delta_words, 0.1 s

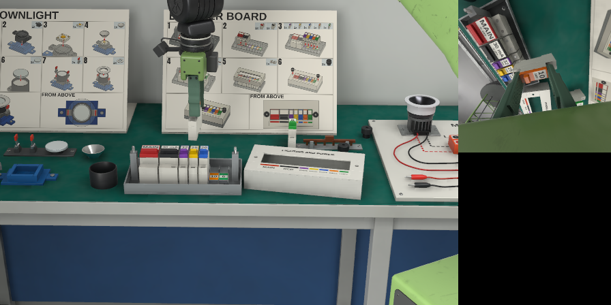R -70 620 1513, -1 100 1, 11 0 99, 44. Base. Camera 744, 0 43 90, 100 0 0

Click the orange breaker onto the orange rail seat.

R right 22 up 20 near 41 ccw 2 close 11 B500500500
